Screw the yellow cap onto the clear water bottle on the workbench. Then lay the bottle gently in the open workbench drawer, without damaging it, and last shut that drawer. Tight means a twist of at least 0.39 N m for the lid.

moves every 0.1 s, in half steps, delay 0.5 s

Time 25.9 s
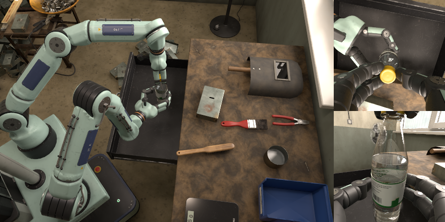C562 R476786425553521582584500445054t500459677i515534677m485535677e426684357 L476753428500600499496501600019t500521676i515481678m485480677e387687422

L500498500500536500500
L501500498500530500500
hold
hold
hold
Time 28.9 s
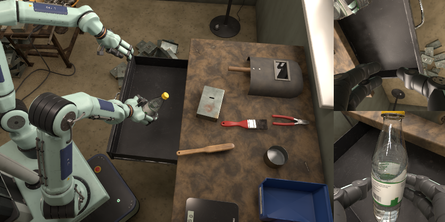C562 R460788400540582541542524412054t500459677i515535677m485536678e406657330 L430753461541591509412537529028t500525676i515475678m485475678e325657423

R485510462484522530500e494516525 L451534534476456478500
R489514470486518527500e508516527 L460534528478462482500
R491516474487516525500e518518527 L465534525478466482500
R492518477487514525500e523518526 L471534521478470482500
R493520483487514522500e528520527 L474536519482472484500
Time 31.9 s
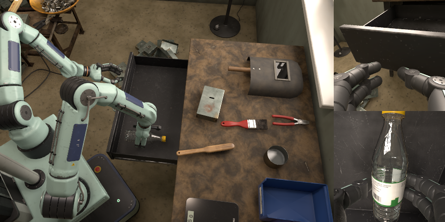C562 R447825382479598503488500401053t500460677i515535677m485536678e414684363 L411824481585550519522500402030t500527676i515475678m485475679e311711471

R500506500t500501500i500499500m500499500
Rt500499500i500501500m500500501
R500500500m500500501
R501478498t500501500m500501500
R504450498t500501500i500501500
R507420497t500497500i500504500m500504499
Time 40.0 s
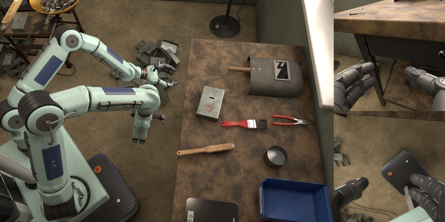C562 R454771369479598503487500401080t500448677i515550678m485550678e402657331 L492815470586547519521500402055t500540677i515462678m485462678e380711449

hold
hold
hold
hold
hold
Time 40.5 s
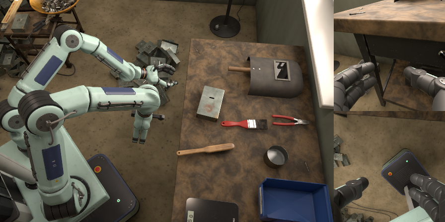C562 R454771369479598503487500401080t500448677i515550678m485550678e402657331 L492815470586547519521500402055t500540677i515462678m485462678e380711449

hold
hold
hold
hold
hold
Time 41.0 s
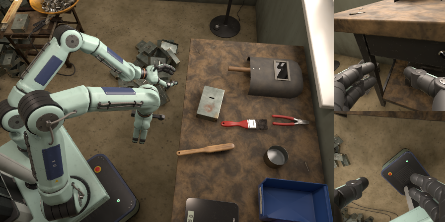C562 R454771369479598503487500401080t500448677i515550678m485550678e402657331 L492815470586547519521500402055t500540677i515462678m485462678e380711449

done
